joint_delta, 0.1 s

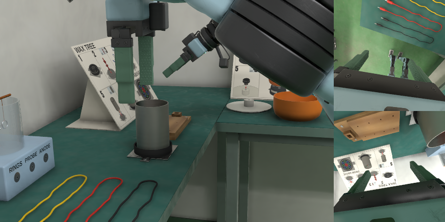R joints 145 88 -94 129 65 -69 -130, 519 -419 200, 76 -7 -64, 9 100 0, 110. L joints 162 48 -96 100 120 -108 55, 459 259 292, 0 0 -100, 0 -100 0, 110. Torso joints 309. Base. Camera 309 859 416, 17 -95 -26, -98 -17 -2

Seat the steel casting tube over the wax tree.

done
